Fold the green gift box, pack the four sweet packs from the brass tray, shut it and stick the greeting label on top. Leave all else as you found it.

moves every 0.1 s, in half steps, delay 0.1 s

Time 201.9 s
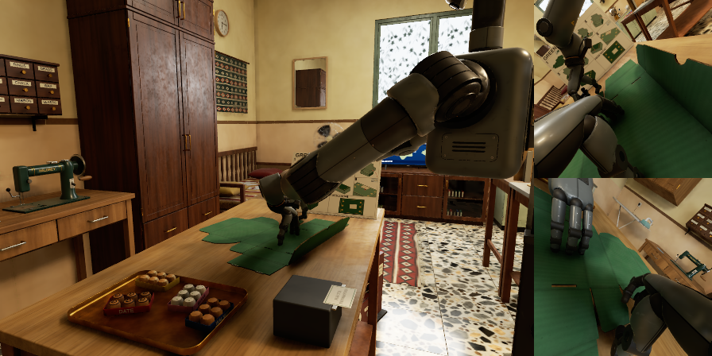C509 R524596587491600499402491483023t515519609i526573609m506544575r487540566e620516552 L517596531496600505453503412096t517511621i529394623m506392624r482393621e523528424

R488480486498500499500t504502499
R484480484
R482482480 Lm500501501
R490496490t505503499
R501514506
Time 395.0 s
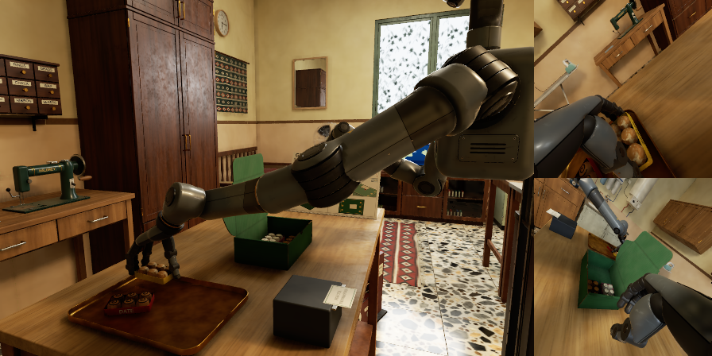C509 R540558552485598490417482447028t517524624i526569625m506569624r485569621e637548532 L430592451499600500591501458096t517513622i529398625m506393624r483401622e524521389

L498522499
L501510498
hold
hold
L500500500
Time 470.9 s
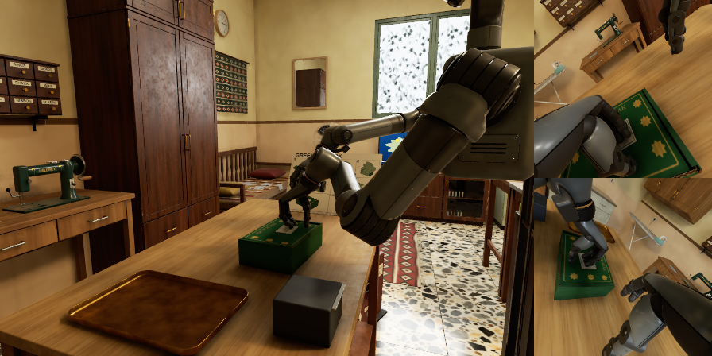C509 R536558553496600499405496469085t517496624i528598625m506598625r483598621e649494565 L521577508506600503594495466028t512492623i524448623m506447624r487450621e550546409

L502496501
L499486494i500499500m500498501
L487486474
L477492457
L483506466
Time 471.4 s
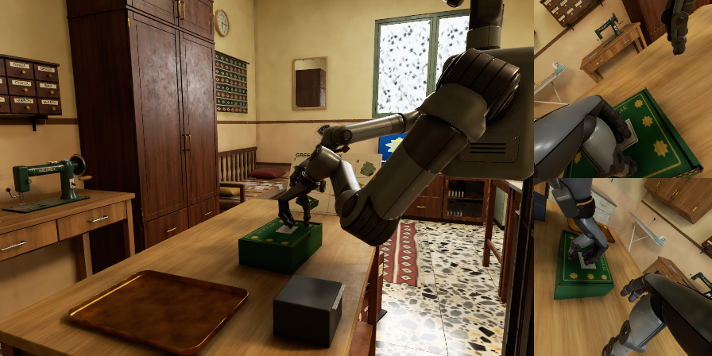C509 R536558553496600499405496469085t517496624i528598625m506598625r483598621e649494565 L520576507507600503594495466029t512493623i524449623m506447624r487450621e549546408

L495518487
L500516500
hold
L502496501
L497486500
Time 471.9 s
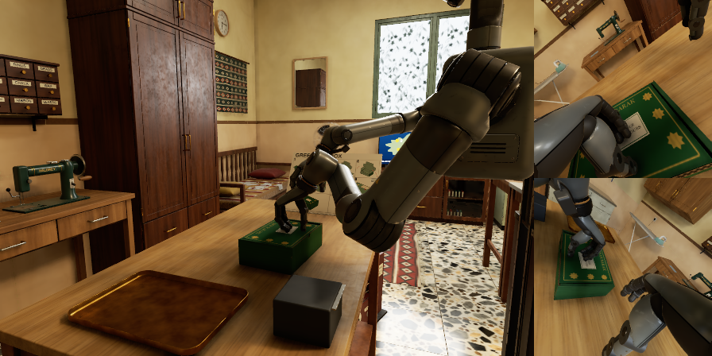C509 R536558553496600499405496469085t517496624i528598625m506598625r483598621e649494565 L518578502506600503594495466029t512493623i524448623m506448623r487450621e550547403

L477484511
L461492521e479482519
L470506518
L488516506
L500516500
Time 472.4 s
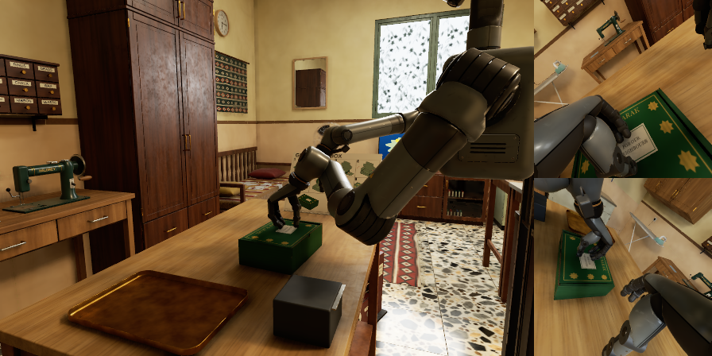C509 R536558553496600499405496469085t517496624i528598625m506598625r483598621e649494565 L512576505507600503594494466029t512493623i524448623m506447624r487450621e546544407

hold
L502498497
L502484497
L512462494502502504500
L526448484503506510500
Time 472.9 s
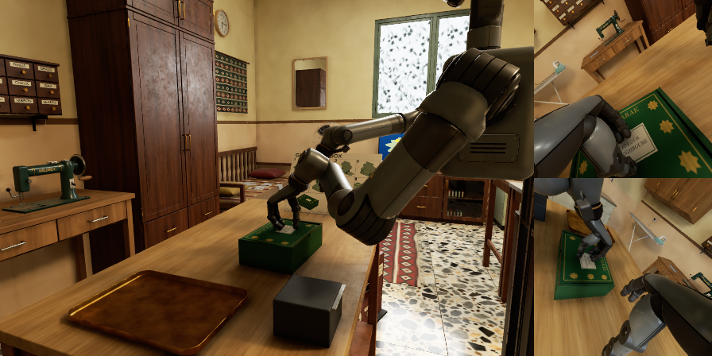C509 R536558553496600499405496469085t517496624i528598625m506598625r483598621e649494565 L512576505507600503594495466029t512493623i524448623m506447624r487450621e547544406

L555458468505510521500
L577476454507512532500e515516434
L585486450508514533500e515514427
L577490454506514529500e514508436
L551494470503510520500
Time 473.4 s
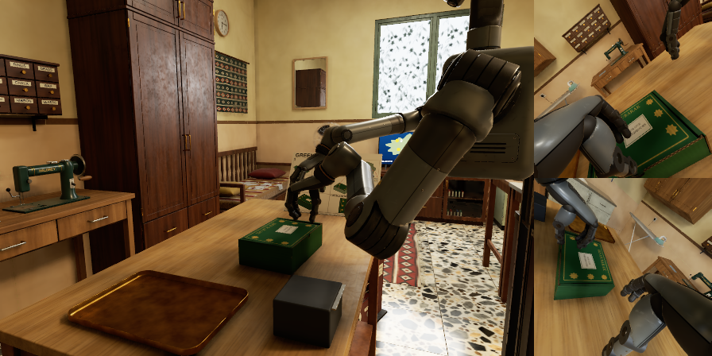C509 R536558553496600499405496469085t517496624i528598625m506598625r483598621e649494565 L527567496486599509589516458029t512493623i524448623m506446624r487450621e549547394

L525498486503504510500
hold
L503502500
hold
hold
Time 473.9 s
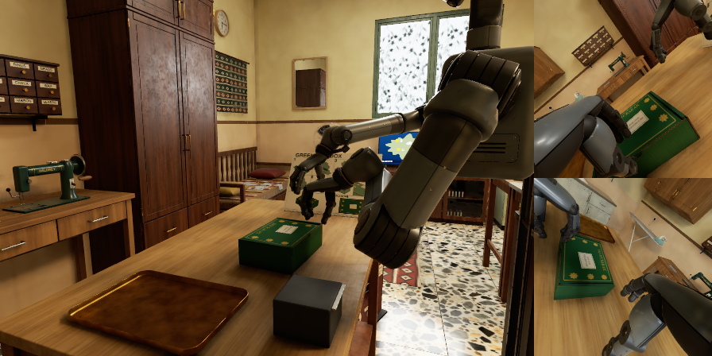C509 R536558553496600499405496469085t517496624i528598625m506598625r483598621e649494565 L533566492477597512586526455029t512493623i524448623m506446624r487450621e551548388

L521516491503502507500t505482501i501487502m500486501r499488500
L543532481505504513500t505486501i502481502m500484501r498478500
L552538478507506515500t504489500i502482501m500486500
L549540479510506514500m500491500
L537548482510504514500r500495500e511502474
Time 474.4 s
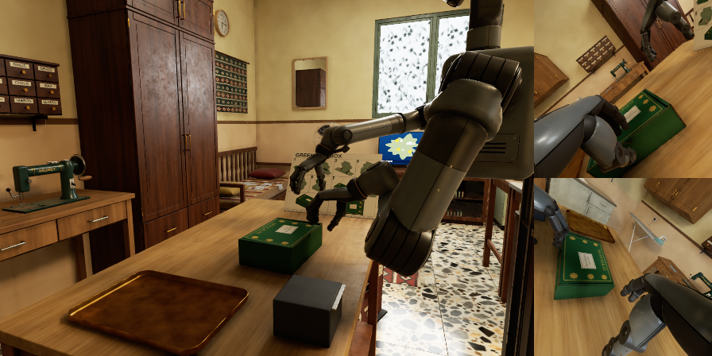C509 R536558553496600499405496469085t517496624i528598625m506598625r483598621e649494565 L542572489469594517581535454032t517479624i526430624m506431624r485430621e554549383

L521556491508502513500e504500483
L506562499506502512500e505500493
L492564504505500511500e503500500
L483554507506500509500
L479538509505500506500
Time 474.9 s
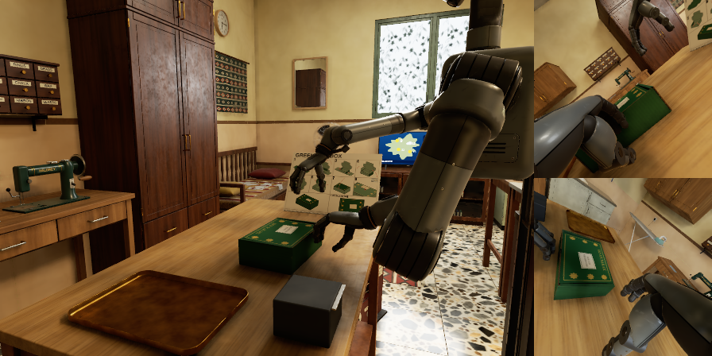C509 R536558553496600499405496469085t517496624i528598625m506598625r483598621e649494565 L544588488459588523576547455035t517479623i526428624m506427624r485427621e556549379

L476520510
L474506513
L467500516500500500500
L463500518
L456500520500498500500
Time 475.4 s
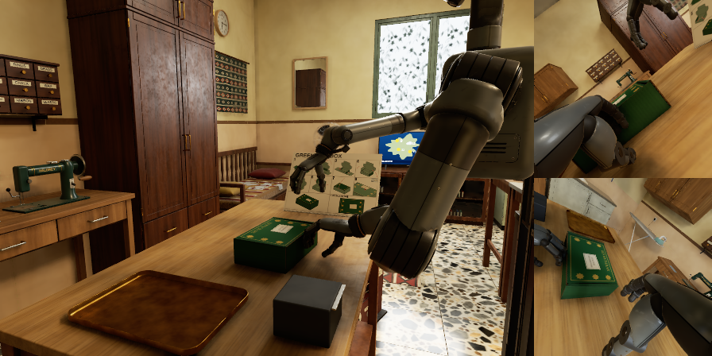C509 R536558553496600499405496469085t517496624i528598625m506598625r483598621e649494565 L537591491457587525575550456035t517479623i526428624m506428624r485427621e555549381

L451500524e479492522
L447500526500498500500
L441500527m500499501
L440500529500498500500
L439498530500498500500
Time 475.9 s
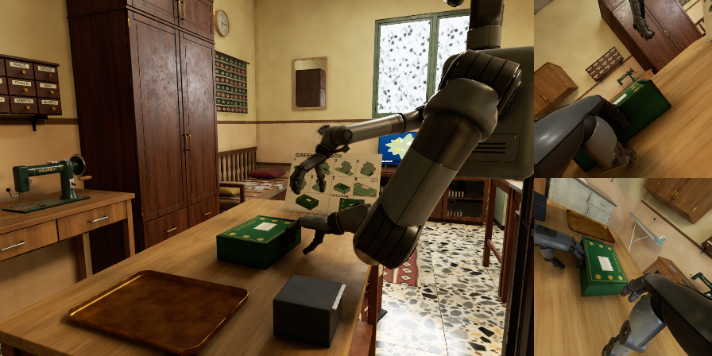C509 R536558553496600499405496469085t517496624i528598625m506598625r483598621e649494565 L523592498456587524576550458035t517479623i526428624m506428625r485427621e550547387

L439498530500498500500e478488531
L439498530500498500500m500498500e477486533
L441500527500498500500e482488532
L445500525e486490530
L451498524500498500500e488490528
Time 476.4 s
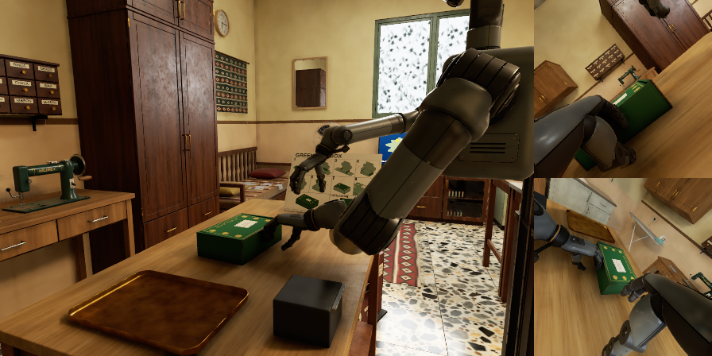C509 R536558553496600499405496469085t517496624i528598625m506598625r483598621e649494565 L507591506456587523576550459035t517479623i526428624m506428625r485427621e545545395

L458498521e489490526
L468500517
L476500510
hold
hold
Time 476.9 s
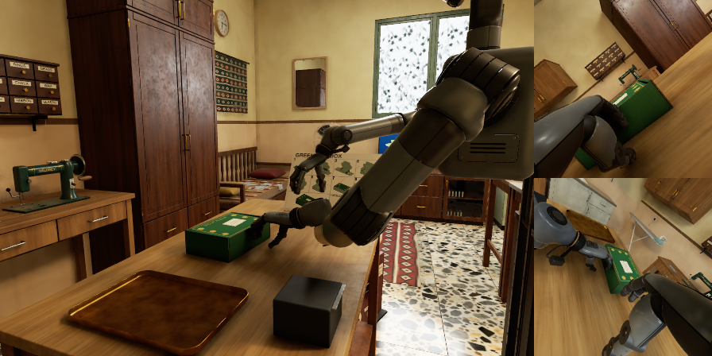C509 R536558553496600499405496469085t517496624i528598625m506598625r483598621e649494565 L498591511456587522577550460035t517479623i526428624m506427625r485427621e543542401

L500500500
hold
R502494501498504499500t500501500i500498500m500497500r500497500 L504496498
R505466513497522498500t500507500i499492500m500491500r501491500 L524484483
R511436525496542495500t500510500i499489500m500488500r501488500 L544468465
R514420529496552495500t500510500i499489500m500488500r501488500 L538454443498504496500m500501500e493496434
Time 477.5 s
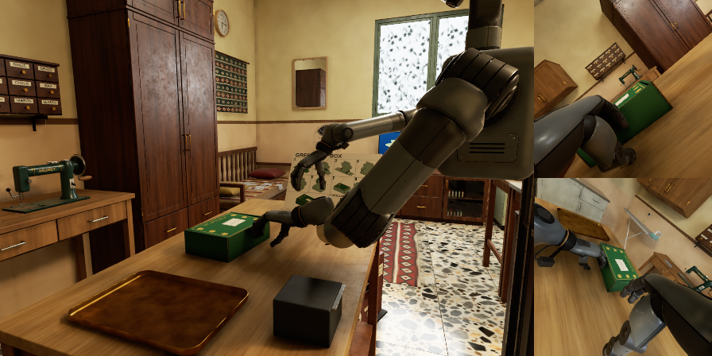C509 R537553555497600498402497480075t517500624i528592625m506592625r483592621e650492565 L501589508456587522577550460036t517479623i526428624m506426625r485427621e543543400

R515418530496554495500t500509500i499489500m500488500r501488500 L515442430495510494500e479478416
R515422535495554494500t500509500i499489500m500488500r501488500 L495438420491514491500e471464406
R515428540495554494500t500508500i499490500m500495500r500495500 L485438418491516489500e472452404
R519434546495554494500t500508500i500495500m500495500r500495500 L480438417491516489500e475442404
R525440555496554495500t500500499m500499500 L480436417490516490500e477430405
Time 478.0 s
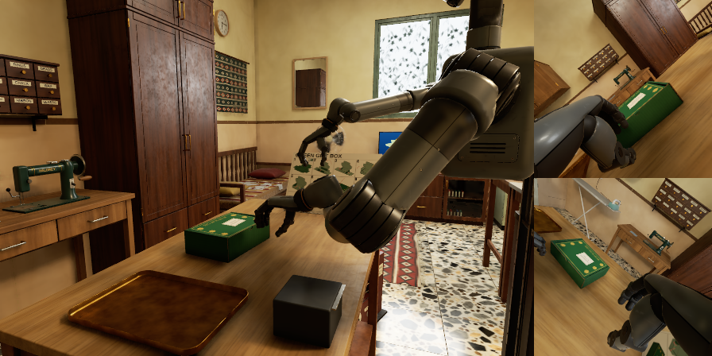C509 R541532565500600493404502529045t517514624i526575625m506577625r485576621e655475563 L503574489465591522575542449035t517479623i526428624m506427625r485427621e538536377

R530448565496554495500t501512498i499491498m500493499 L481438416490518490500e482420408
R533458575495552494500t500503500i500498500m500498500 L479442416490518490500e490410410
R539468584495552494500t500506499i500496499m500498499 L474450413490516490500e501402412
R541476591496550495500t500499501i500504501m500502501 L470458410491514491500e510392417
R544482593496550495500t500499500 L467466408491514491500
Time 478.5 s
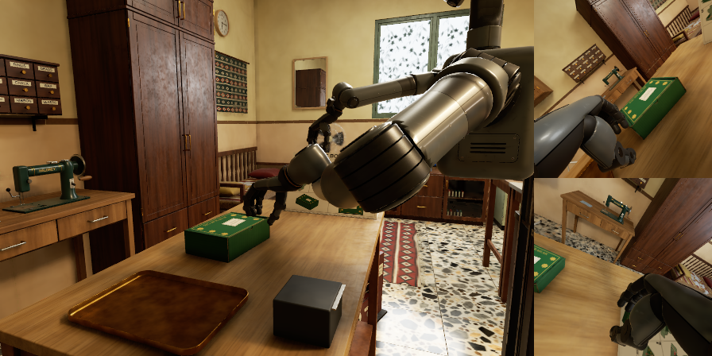C509 R550520584500599487430509571033t517522623i526570624m506572624r485574621e658463559 L497559465476595518569530434035t517479623i526428624m506427625r485427621e535514352

R544486593496548495500 L464472406491514491500
R543486595496548495500 L461480403491514491500
R545486596496548495500 L459484402491514491500
R543486595496548495500 L458486404491512491500
R542486593497546493500 L460486405491512491500
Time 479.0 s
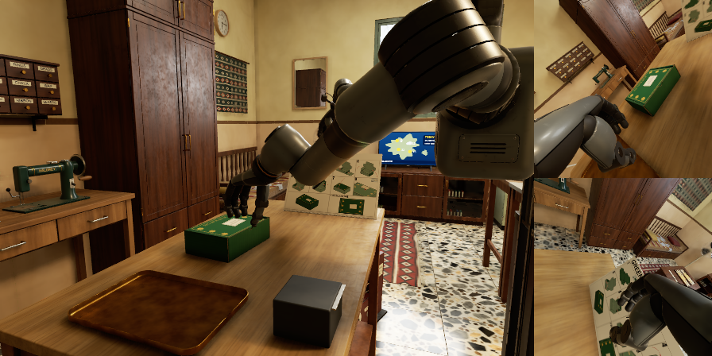C509 R562516610497598483469516594037t517520623i526573625m506574625r485574621e658464560 L487553439485598514561520423035t517479623i526428624m506427625r485427621e543484336

R537492585496542495500 L464488413493512493500
R534496576498538496500 L467490422495510494500
R532500569499536494500 L469492426493508493500
R530506568499536494500 L471492428493508493500
R530512568498536496500 L474492430493510493500
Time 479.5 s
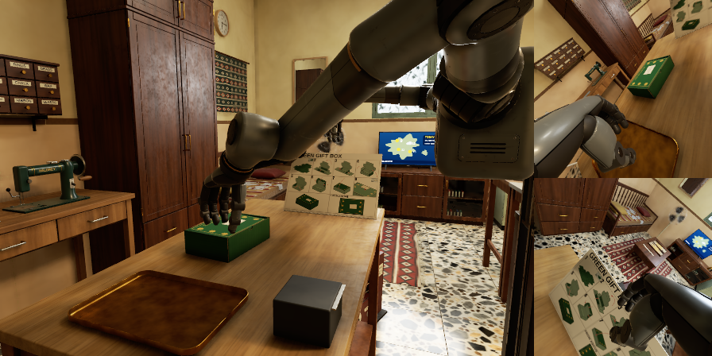C509 R572515631494598480507520598037t517520623i526573625m506574625r485573621e650477565 L478550417492599509555512417035t517479623i526428624m506427625r485427621e551467334

R532520572498538496500 L480494449496508495500
R533526575498540496500 L493496478
R524524559498532496500 L500500497498502499500
R513516534500518497500
R505506513
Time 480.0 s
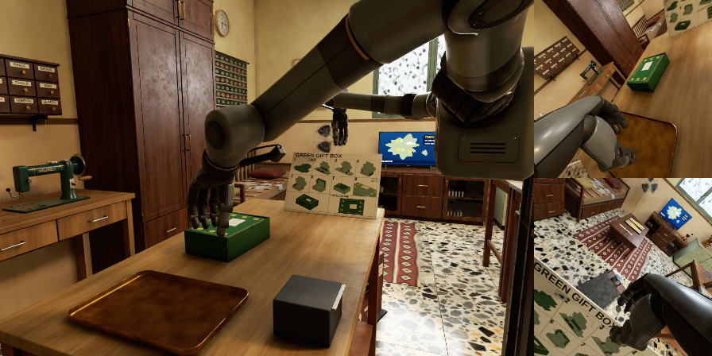C509 R580520648491597479538523590037t517520623i526573625m506574625r485573621e636485567 L475549408495600507551509414035t517479623i526428624m506427625r485427621e552465334

hold
hold
hold
hold
hold
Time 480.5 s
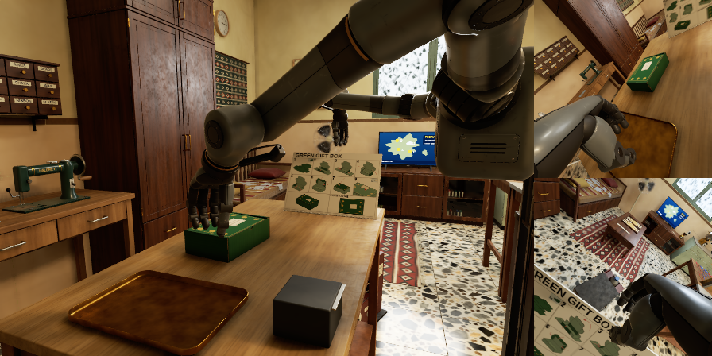C509 R580521649491597480539522589037t517520623i526573625m506574625r485573621e634485568 L475549408495600507551508414035t517479623i526428624m506427625r485427621e552465334

hold
R500498500
hold
hold
R500504500
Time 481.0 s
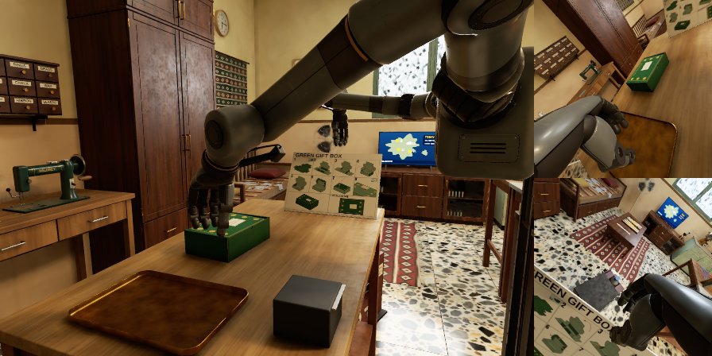C509 R580521649491598480539522589037t517520623i526573625m506574625r485573621e634485568 L475549408495600507551508414035t517479623i526428624m506427625r485427621e552465334

R498522496
R494542491
R493554490
R493554493e507514500
R493554493e508512499
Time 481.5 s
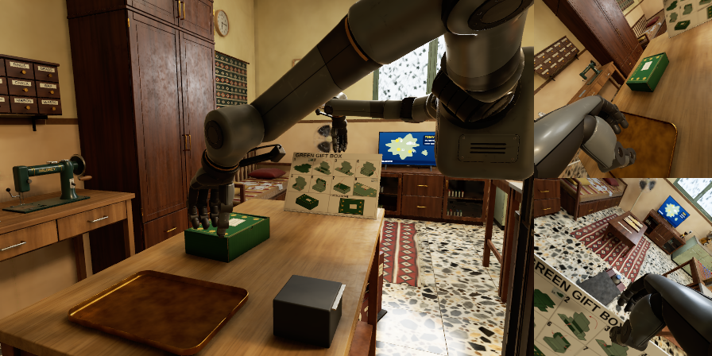C509 R579530648491598480539522589037t517520623i526573625m506574625r485573621e635488567 L475549408495600507551508414035t517479623i526428624m506427625r485427621e552465334

R494550491
R496532492
hold
hold
hold
hold
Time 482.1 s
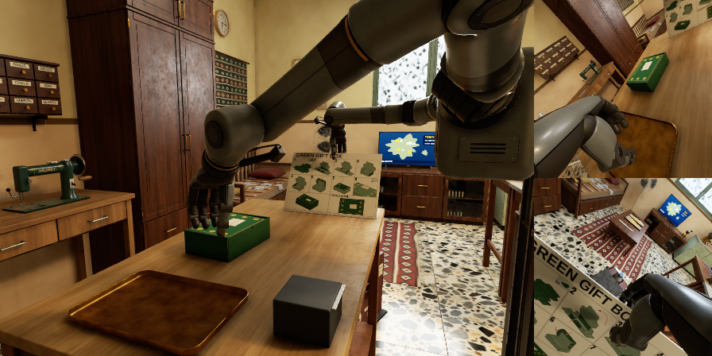C509 R578538646491598480539522589037t517520623i526573625m506574625r485573621e637491567 L475549408495600507551508414035t517479623i526428624m506427625r485427621e552465334

Rt500503500i500496499m500496499r500497500
Rt500505500i499494499m500494499r500495500
hold
Rt500504500i500496500m500495500r500495500
Rt500503500i500497500m500496500r500495500
Rt500503500i500497500m500496500r500495500
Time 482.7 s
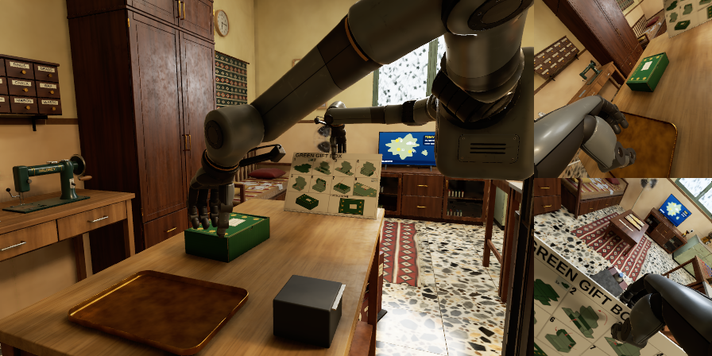C509 R578538646491598480539522589025t517526623i525567624m506567624r486567621e637491567 L475549408495600507551508414035t517479623i526428624m506427625r485427621e552465334

Rt500504500i500497500m500496500r500495500
Rt500504500i500497500m500496500r500495500
Rt500504500i500497500m500496500r500495500
Rt500504500i500497500m500496500r500495500
Rt500504500i500497500m500496500r500495500
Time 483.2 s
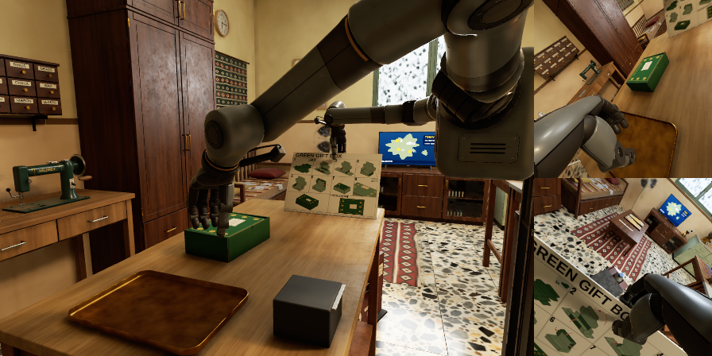C509 R578538646491598480539522589014t517531623i525562624m506561624r486560621e637491567 L475549408495600507551508414035t517479623i526428624m506427625r485427621e552465334

Rt500504500i500497500m500496500r500495500
Rt500504500i500496500m500495500r500495500
Rt500504500i500496500m500495500r500496500
Rt500499500i500496500m500495500
Ri500496500r500499500
